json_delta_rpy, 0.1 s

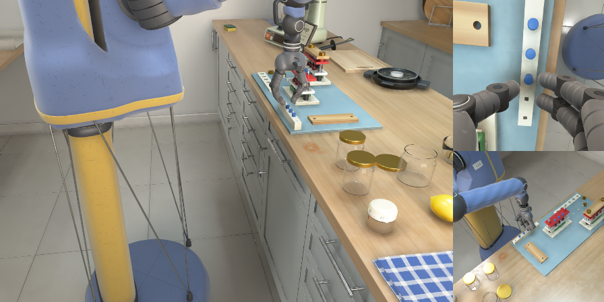R 566 -152 997, 0 0 -100, -96 27 -1, 21, tips 0 -23 177, 15 22 179, -15 21 178. Base. Camera -205 -1273 1518, 37 79 -48, 91 -42 0

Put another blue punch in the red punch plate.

{"arm": {"position": {"x": -0.4, "y": -0.4, "z": -7.3}}}
